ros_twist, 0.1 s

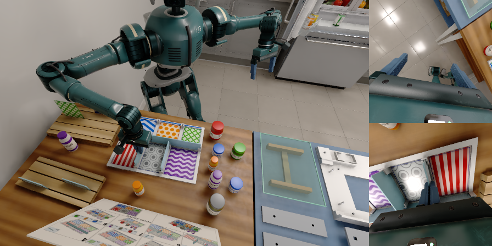R 385 -366 52, 0 0 -100, -67 -74 0, 2. L 356 292 185, 30 0 -95, 1 -100 0, 110. Base. Camera 790 -417 710, -52 34 -78, 51 86 3

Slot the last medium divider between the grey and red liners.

right_twist: {linear: {x: 0.001, y: 0.000, z: -0.005}, angular: {x: -0.04, y: 0.02, z: 0.00}}
right_gripper: {position: 0.016}
left_twist: {linear: {x: 0.000, y: 0.000, z: 0.000}, angular: {x: 0.00, y: 0.00, z: 0.00}}
left_gripper: {position: 0.110}
cmd_vel: {linear: {x: 0.000, y: 0.000}, angular: {z: 0.00}}
